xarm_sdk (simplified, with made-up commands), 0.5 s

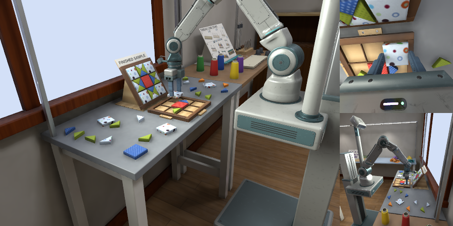R 508 140 893, 0 1 -100, 6 -100 -1, 56. Base. Camera -170 1061 1300, 56 -72 -41, -80 -60 -4
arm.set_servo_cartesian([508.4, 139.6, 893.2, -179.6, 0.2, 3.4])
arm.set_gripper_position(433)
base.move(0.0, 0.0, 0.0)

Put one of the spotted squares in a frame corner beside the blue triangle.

arm.set_servo_cartesian([507.9, 139.0, 888.2, -179.7, 0.0, 3.3])
arm.set_gripper_position(357)
